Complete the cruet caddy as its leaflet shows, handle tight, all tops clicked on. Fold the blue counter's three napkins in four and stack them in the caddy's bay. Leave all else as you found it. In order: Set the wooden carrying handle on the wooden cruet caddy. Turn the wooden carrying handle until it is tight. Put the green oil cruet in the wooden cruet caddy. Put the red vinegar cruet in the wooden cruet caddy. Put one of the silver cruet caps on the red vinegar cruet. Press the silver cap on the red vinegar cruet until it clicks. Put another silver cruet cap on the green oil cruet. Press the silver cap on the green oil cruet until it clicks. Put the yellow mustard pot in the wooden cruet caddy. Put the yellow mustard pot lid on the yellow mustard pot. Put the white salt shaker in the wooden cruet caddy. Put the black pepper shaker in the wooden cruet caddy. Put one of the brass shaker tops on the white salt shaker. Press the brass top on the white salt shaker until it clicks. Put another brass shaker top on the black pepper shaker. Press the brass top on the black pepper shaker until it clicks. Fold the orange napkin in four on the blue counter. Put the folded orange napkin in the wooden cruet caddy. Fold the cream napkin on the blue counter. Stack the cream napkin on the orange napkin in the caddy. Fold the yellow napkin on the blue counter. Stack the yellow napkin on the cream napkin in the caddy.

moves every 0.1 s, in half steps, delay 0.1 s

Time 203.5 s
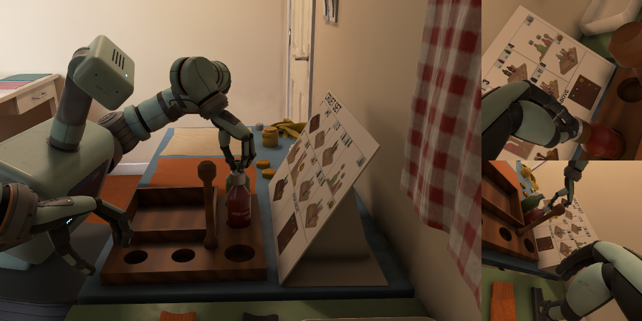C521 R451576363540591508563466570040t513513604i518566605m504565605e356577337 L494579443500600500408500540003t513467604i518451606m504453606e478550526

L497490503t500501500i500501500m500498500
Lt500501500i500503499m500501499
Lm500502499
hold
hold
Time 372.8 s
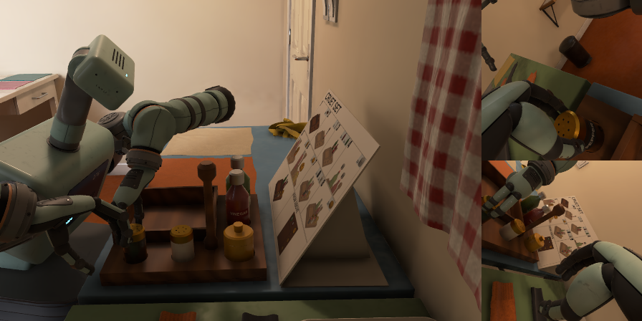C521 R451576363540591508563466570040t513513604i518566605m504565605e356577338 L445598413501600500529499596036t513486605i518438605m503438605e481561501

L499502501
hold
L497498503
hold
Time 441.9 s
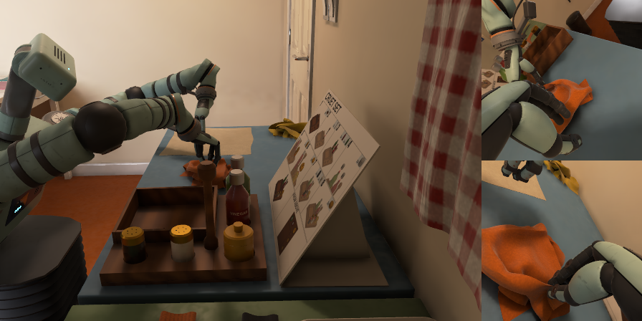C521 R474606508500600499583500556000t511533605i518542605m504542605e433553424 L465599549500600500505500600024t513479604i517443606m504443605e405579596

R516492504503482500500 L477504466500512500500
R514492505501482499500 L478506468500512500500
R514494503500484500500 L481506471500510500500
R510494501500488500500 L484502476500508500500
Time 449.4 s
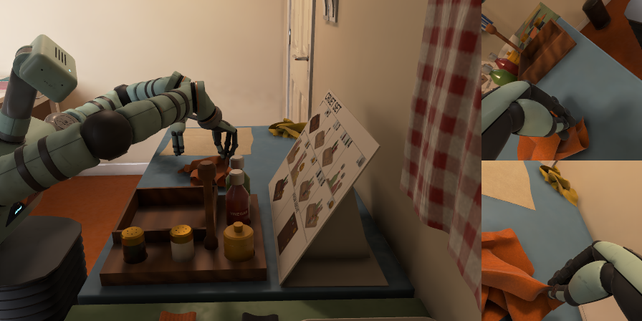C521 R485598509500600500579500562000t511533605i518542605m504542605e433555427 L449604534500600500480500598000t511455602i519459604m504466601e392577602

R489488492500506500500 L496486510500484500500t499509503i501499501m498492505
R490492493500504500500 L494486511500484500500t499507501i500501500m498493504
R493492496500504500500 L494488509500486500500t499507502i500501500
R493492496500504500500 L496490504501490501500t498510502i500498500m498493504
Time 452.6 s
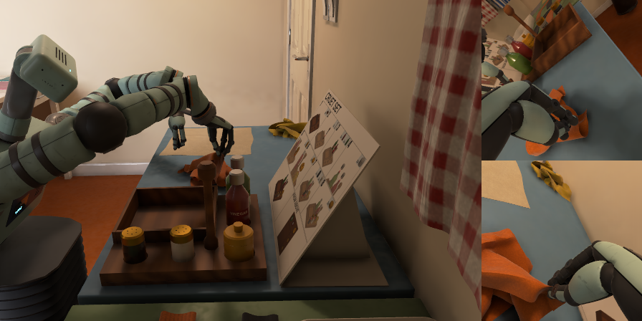C521 R482594506500600500584500555000t511533605i518542605m504542605e431549424 L449601538500600500462500593000t512461601i523455607m502461602e385571604

R488462469500516500500 L499494510500486500500t498516501i499487500m500486501
R490462468500516500500 L500494511500486500500t501506500i498492498
R488462466500514500500 L499496510500486500500i498495498m502497499
R488464466500514500500 L499496510500486500500t502500501
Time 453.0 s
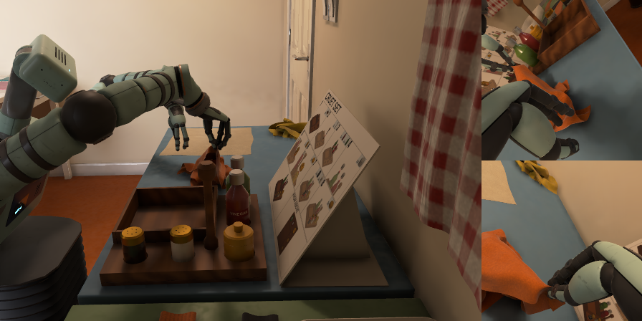C521 R480586499500600500590500544000t512533605i518542605m504542605e428543419 L449601541500600500453500588029t508483603i522441608m501441606e381569604

R488468466500514500500 L499496510501486499500t502499501i498499499
R488470466500512500500 L499496510501484499500t502499501i498500499
R487474465500510500500 L499496510500486500500i498501499
R487478465500510500500 L499494510500486500500t501499500
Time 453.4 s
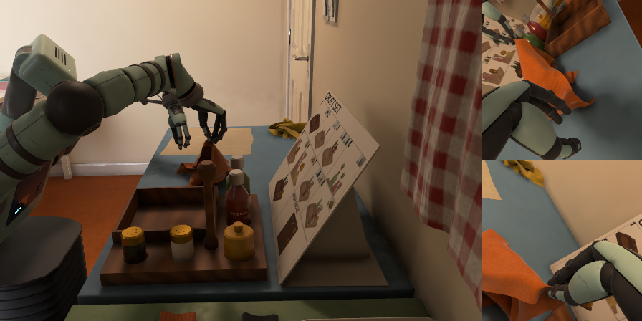C521 R478580492500600501594500535000t512533605i518542605m504542605e425539414 L449600543500600500443500582030t511482604i519439606m503440605e377566604

R488478463499510501500 L499494510500486500500t501499500
R488480466499510501500 L500496511500486500500
R488484472499508499500 L499496510500486500500t502499500i499500500m501500500
R493486479500506500500 L499496510500486500500
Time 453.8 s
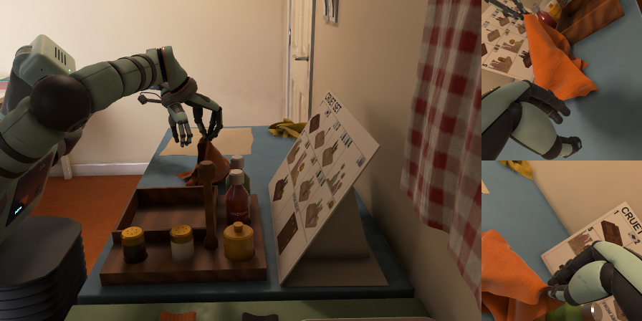C521 R476576485500600500596500528000t512533605i518542605m504542605e422535409 L450600546500600500435500576029t511481604i519440606m503440605e374563604

R496492487 L499496507501490499500
R497496494 L499496504501494499500
L499496501500496500500
L497496500
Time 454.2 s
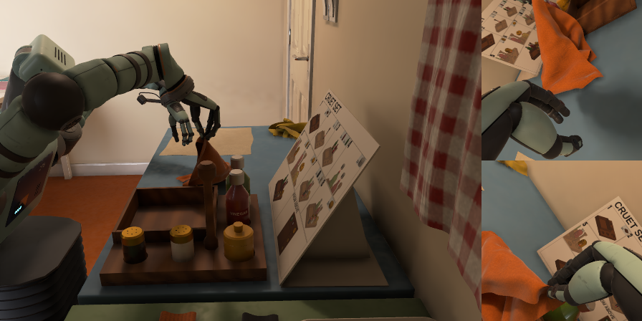C521 R475575483499600500596500526000t512533605i518542605m504542605e421535408 L450600547500600500429500571028t513481604i518440606m504440605e373562604

hold
hold
R497498497500498500500 L500498489500496500500
R497500497500494500500 L501500479500492500500
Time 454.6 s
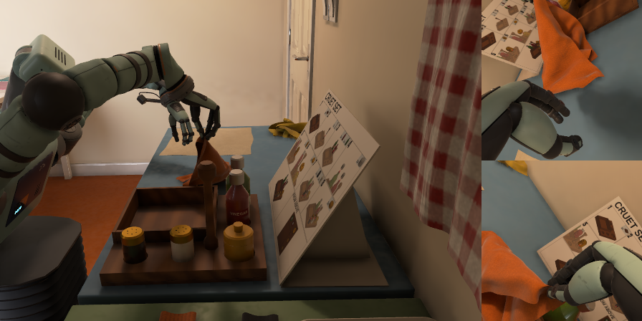C521 R475575483499600500596501527000t512533605i518542605m504542605e421535408 L450600547500600500428500570028t513481604i518440606m504440605e373562604

R499502499500492500500 L502504466501486501500
R499502499501492499500 L505504452500482500500
R499502499501492499500 L506506442500478500500
R499502499500494500500 L508506438500476500500
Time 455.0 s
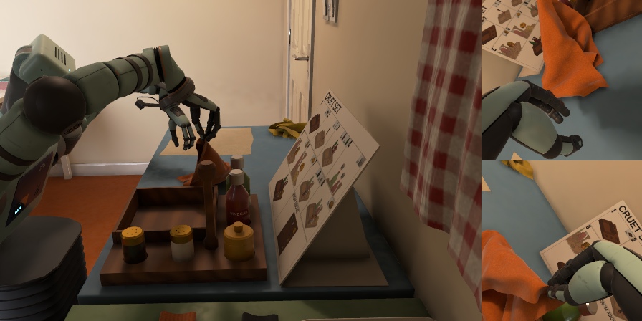C521 R475576483500600500594500533000t512533605i518542605m504542605e422537406 L451602537499600500420499560028t513481604i518440606m504440605e383570604

R497502497500494500500 L509508433501474499500
R496502499500492500500 L509508433500474497500
R497502497500492500500 L508508435499474499500
R499502499500492500500 L506510439500476500500
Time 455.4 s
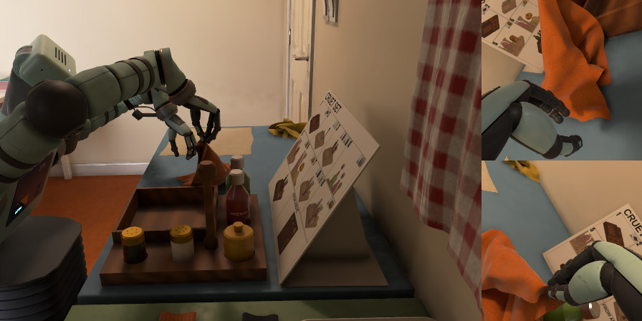C521 R475577483500600500592500538000t512533605i518542605m504542605e423538405 L454604523500600500410500543028t513481604i518440606m504440605e401577598

R497502500500492500500 L504522453500482500500
R497502500500492500500e504506499 L501534473499490499500
R497502500501492499500 L500534489499496499500
R496500499501492499500 L497528497500498500500
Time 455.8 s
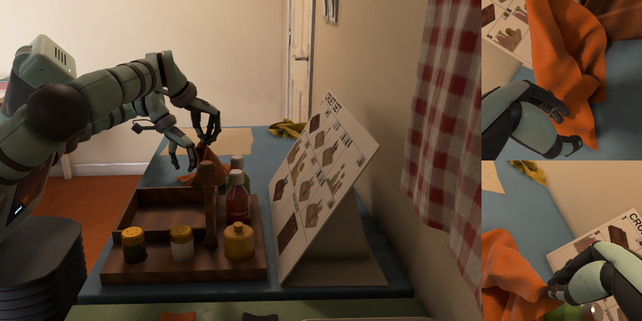C521 R475578483500600500590500544000t512533605i518542605m504542605e424539404 L455611516500600500406500534028t513481604i518440606m504440605e409581594

R497502497500492500500 L497522500
R499502499500492500500 L499516499
R499502499500494500500 L497510497
R499502499500494500500 L497506497
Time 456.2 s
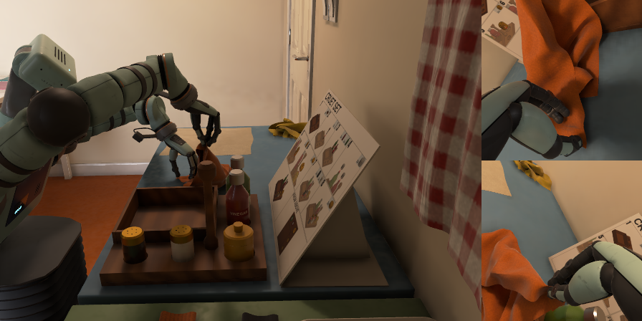C521 R475580483500600500587500549000t512533605i518542605m504542605e425540403 L455616516500600500406500534028t513481604i518440606m504440605e408583594

L499502499
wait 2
Li500502500
Lt500496500i500505500m500504500
hold
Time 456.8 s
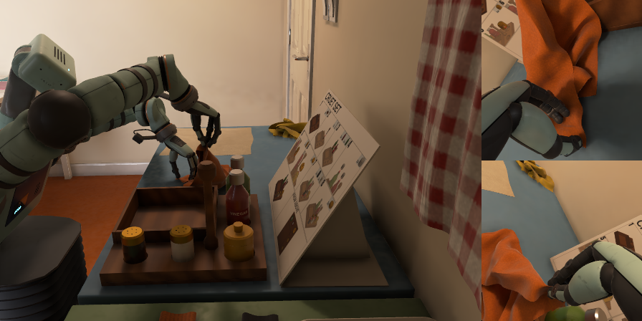C521 R475580483500600500586500550000t511533605i518542605m504542605e425541403 L455616516500600500406500534028t513481604i518441605m504441605e408583594

Li500505500m500504500
Lt500497500i500505500m500504500
Lt500497500i500505500m500504500
Lt500497500i500505500m500504500
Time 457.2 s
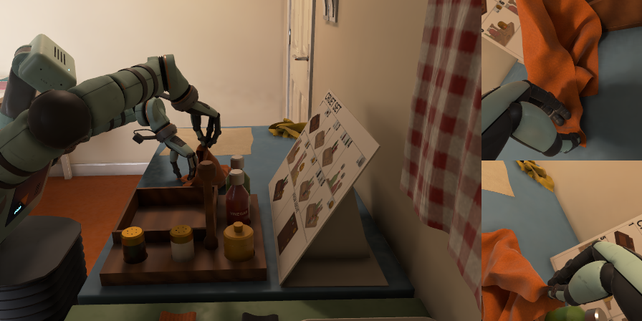C521 R475580483500600500586500550000t511533605i518542605m504542605e425541403 L455616516500600500406500534018t513477604i518446605m504446605e408583594

Lt500497500i500505500m500504500
Lt500497500i500505500m500504500
Lt500496500i500505500m500504500
Li500506500m500504500
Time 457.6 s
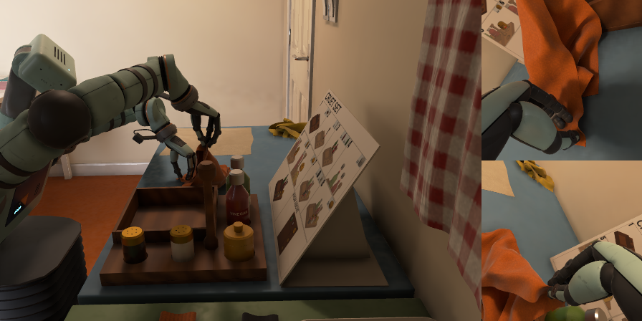C521 R475580483500600500586500550000t511533605i518542605m504542605e425541403 L455616516500600500406500534010t513473604i518452605m504451605e408583594

Lt500496500i500506500m500504500
Lt500496500i500506499m500504500
Lt499496500i500506498m500504500
Lt499496500m500504500
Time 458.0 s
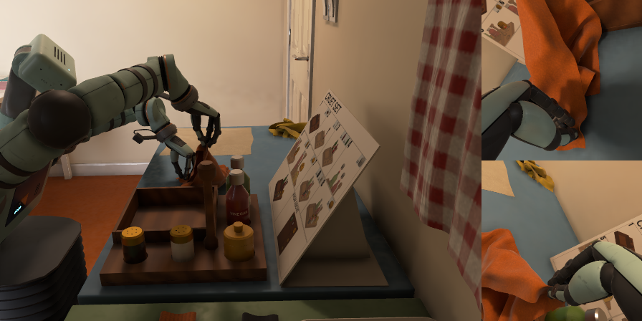C521 R475580483500600500586500550000t511533605i518542605m504542605e425541403 L455616516500600500406500534000t513470604i518458605m504455605e408583594

Lt500495500m500504500
Lt500495500m500505500
Lt500494500
Lt500493499
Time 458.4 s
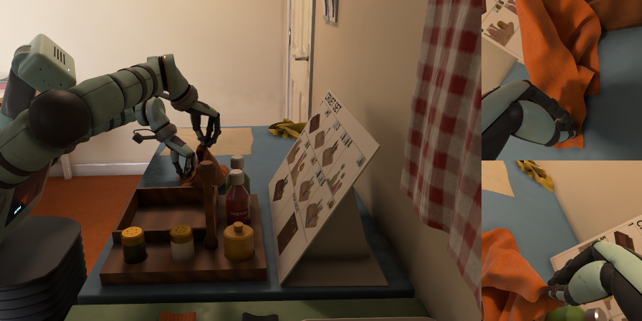C521 R475580483500600500586500550000t511533605i518542605m504542605e425541403 L455616516500600500406500534000t513468605i518459605m504460605e408583594

Lt500492499
Lt501492498i499502500m500502499
Lt501487495i499506498m500504498
Lt502481493i498511495m500506497
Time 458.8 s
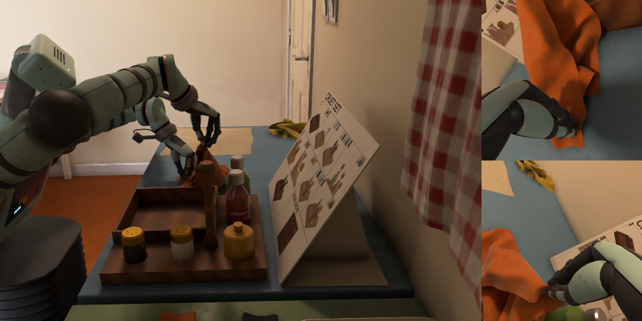C521 R475580483500600500586500550000t511533605i518542605m504542605e425541403 L455616516500600500406500534000t512465606i518457606m504461606e409583594

hold
Li499511495
hold
hold
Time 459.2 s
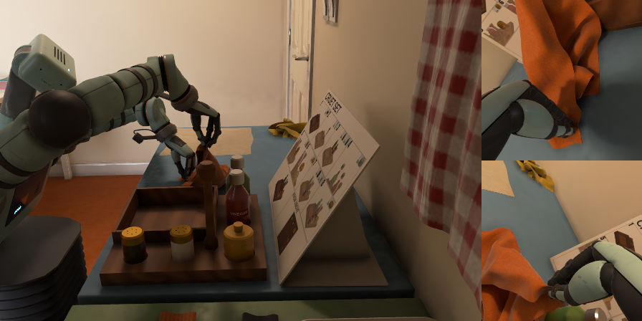C521 R475580483500600500586500550000t511533605i518542605m504542605e425541403 L455616516500600500406500534000t511463605i514457605m503462605e409583594

hold
L497492500
L497482500
L499472501
R496496499 L497470503t503483494
L497472503
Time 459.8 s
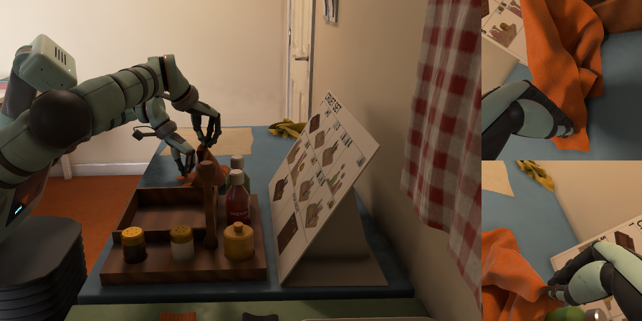C521 R475580483500600500586500550000t511533605i518542605m504542605e425541403 L455612517500600500406500534000t511463605i514457605m503462605e408581594

L497480500
L499488499t502500499i504501500m501496500
hold
Li503502500
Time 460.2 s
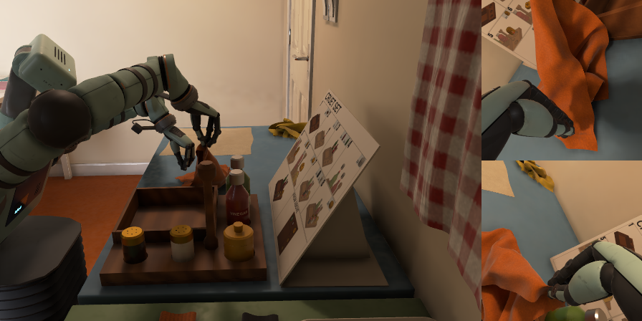C521 R475580483500600500586500550000t511533605i518542605m504542605e425541403 L455609517500600500406500534000t512464605i516456606m503460605e408579594

Lt500497499i500503499m500499500
Lt500495499i499504499
Lt500496499
Lt501497499i500502499
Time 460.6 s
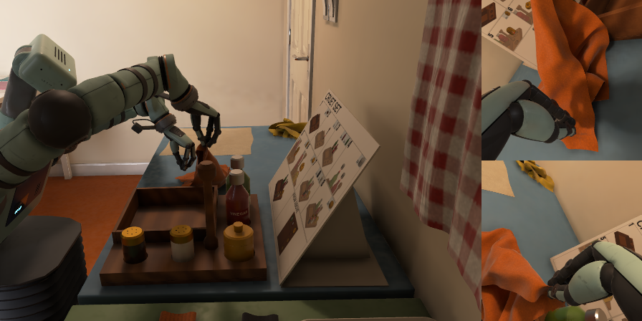C521 R475580483500600500586500550000t511533605i518542605m504542605e425541403 L455609517500600500406500534000t512464605i518457606m503459605e408579594

Li500502499
hold
Lt500496499i500503499m500501500
hold
Lt500499499i500501500m500498500
Lt500508500i500492501m500490501
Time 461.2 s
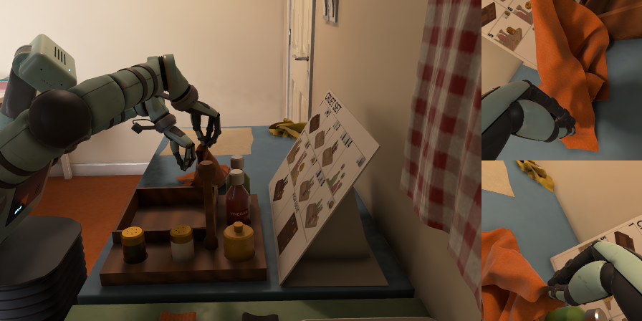C521 R475580483500600500586500550000t511533605i518542605m504542605e425541403 L455609517500600500406500534000t512464605i518456606m503459605e408579594

Lt500517500i501484500m500483500
Lt500519500i500483499m500482500
Lt500513500
Li499493499
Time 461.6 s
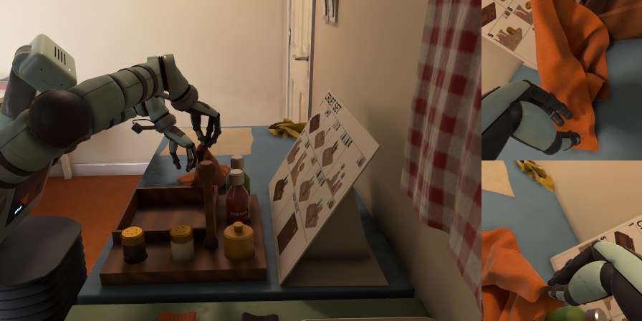C521 R475580483500600500586500550000t511533605i518542605m504542605e425541403 L455609517500600500406500534028t512481605i518441606m503441605e408579594

hold
hold
hold
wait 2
L499498499500496500500
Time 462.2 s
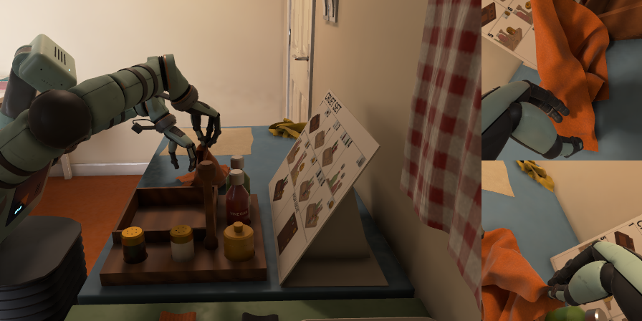C521 R475580483500600500586500550000t511533605i518542605m504542605e425541403 L455609517500600500406500534032t512483605i518438606m503439605e408579594

L501498499499492499500
L501498499499488499500
L500500500501486499500
L500500500501486499500
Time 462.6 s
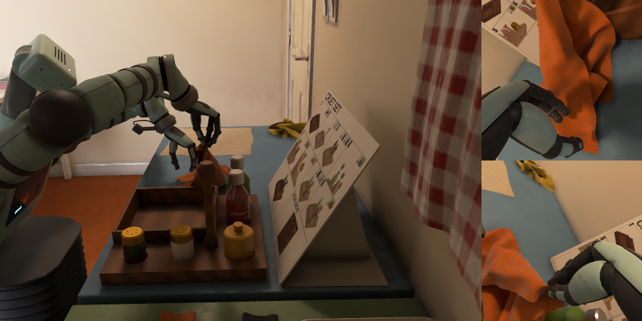C521 R475580483500600500586500550000t511533605i518542605m504542605e425541403 L456610517501600500403501526032t512483605i518438606m503439605e409579593

L501500499499486499500
L501502499499486499500
L501500499501486499500
L500500497501484499500
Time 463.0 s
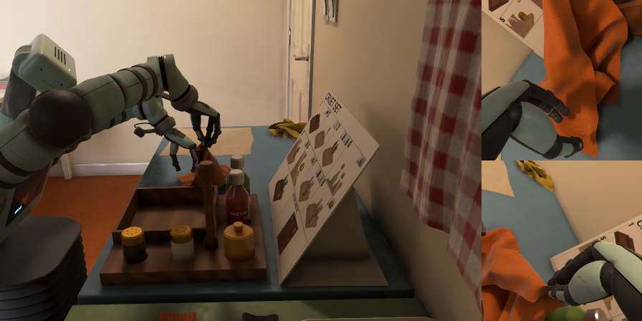C521 R475580483500600500586500550000t511533605i518542605m504542605e425541403 L457611517502600500401502515032t512483605i518438606m503439605e411578592

L500500497501484499500
L500500500501486499500
L500500500500486497500
L501500499499486499500
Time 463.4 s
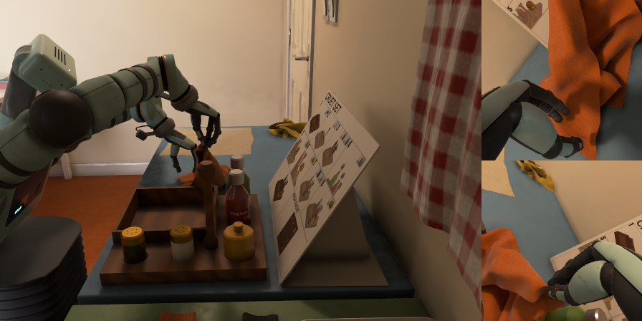C521 R475580483500600500586500550000t511533605i518542605m504542605e425541403 L457611517503600500400503503032t512483605i518438606m503439605e413578590

L501500499500486500500
L501502499501486499500
L500506500500486497500
L499512499
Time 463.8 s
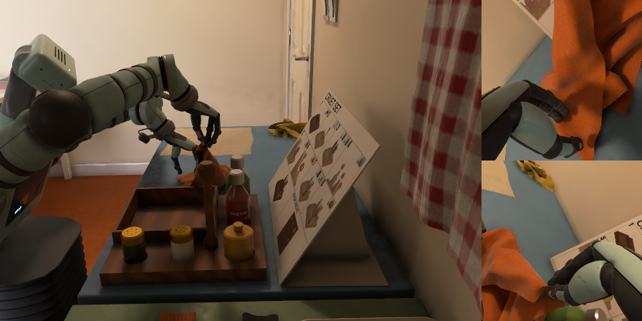C521 R475580483500600500586500550000t511533605i518542605m504542605e425541403 L458613518504600500400504492032t512483605i518438606m503439605e414577588

L499514499500496500500
L499512499
L499510499
hold
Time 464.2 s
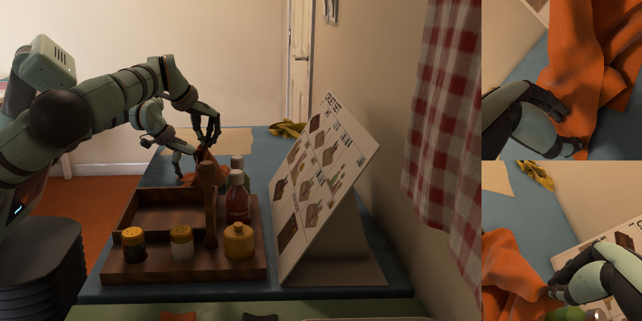C521 R475580483500600500586500550000t511533605i518542605m504542605e425541403 L458616517504600500401504491032t512483605i518438606m503439605e415578588

hold
Lt501501500
Li500500499
Lt501497500i500504500m500503500
Lt501495500i500506500m500505500
Li500505500
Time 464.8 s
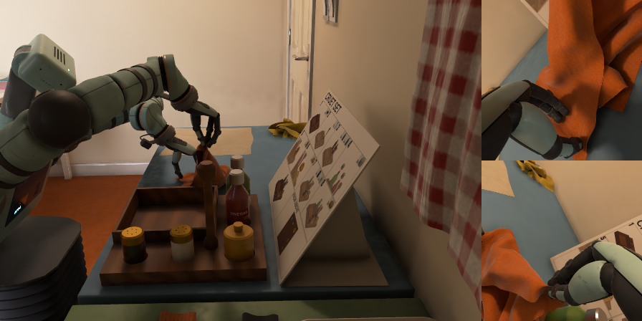C521 R475580483500600500586500550000t511533605i518542605m504542605e425541403 L458616517503600500401503491030t512482604i518440605m503440605e415579588

Lt500495500i500506500m500505500
Lt500496500i500506500m500505500
Lt500496500m500505500
Lt500496500i500506500m500505500
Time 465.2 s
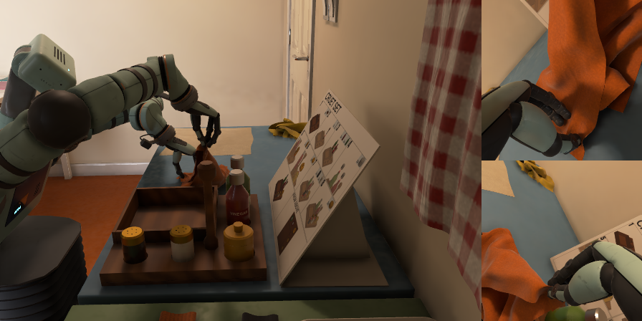C521 R475580483500600500586500550000t511533605i518542605m504542605e425541403 L458616517504600500401504490019t512478604i518446606m503446605e415579588

Lt500496500i500506500m500505500
Lt500495500i500506500m500505500
Lt500495500i500507499m500505500
Lt500495500i500507499m500505500
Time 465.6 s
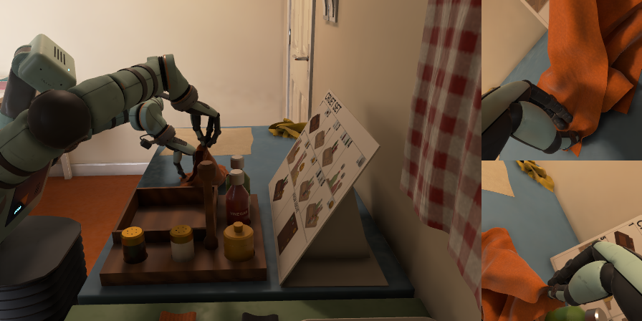C521 R475580483500600500586500550000t511533605i518542605m504542605e425541403 L458616517504600500401504490009t512473605i518452606m503452605e415579588

Lt500495500i500507499m500505500
Lt500494500m500505500
Lt500493500i500505499m500505500
Lt500492499i500504499m500505500
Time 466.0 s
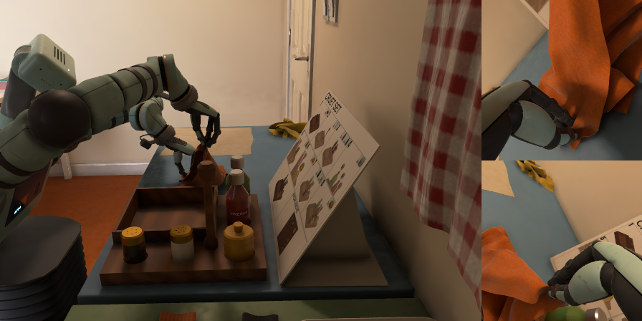C521 R475580483500600500586500550000t511533605i518542605m504542605e425541403 L458616517504600500401504491000t512470605i518458605m503457605e415578588

Lt501493498m500502499
L497504500t501484494i498509496m501505497
Lt502476490i498514493m501508496
Lt503474489i498515492m501508496
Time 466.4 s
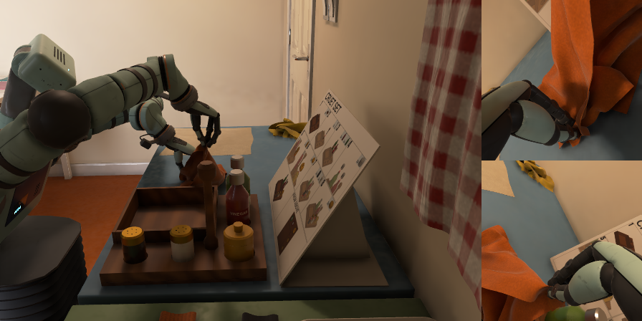C521 R475580483500600500586500550000t511533605i518542605m504542605e425541403 L458616517504600500401504491000t512469605i517459605m503459605e415578588

Li499516492
hold
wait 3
L500494500
L499482501
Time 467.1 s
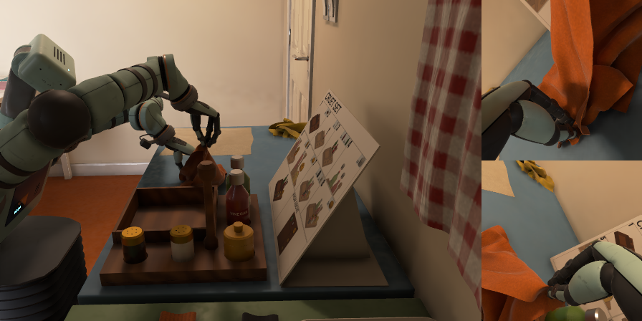C521 R475580483500600500586500550000t511533605i518542605m504542605e425541403 L458615518503600500401503491000t513468605i518459605m504460605e415578588

L497472503
L496468501
L496470501
L497476500
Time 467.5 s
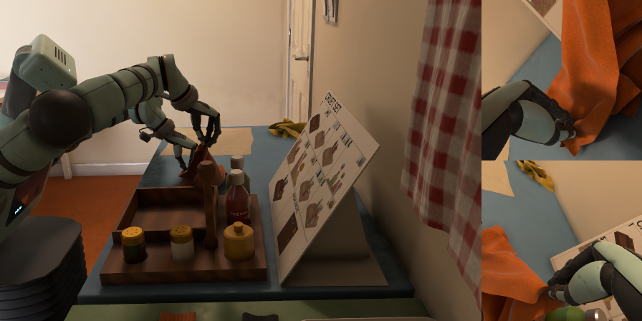C521 R475580483500600500586500550000t511533605i518542605m504542605e425541403 L458610518504600500401504491000t513468605i518459605m504460605e414575588

L497486500
hold
hold
hold
R493492499500502500500 L497488503
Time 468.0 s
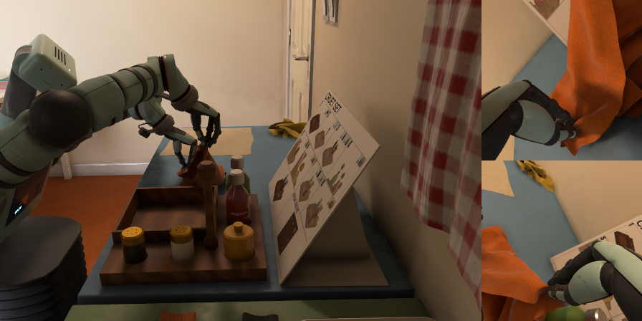C521 R475580483500600500586500550000t511533605i518542605m504542605e425541403 L458609519504600500401504491000t513468605i518459605m504460605e414574588

R489486500501506499500 L497476509500502500500
R486482503501508499500 L495462517
R482478504501510499500 L493452524
R479474504500512497500 L495446526500502497500
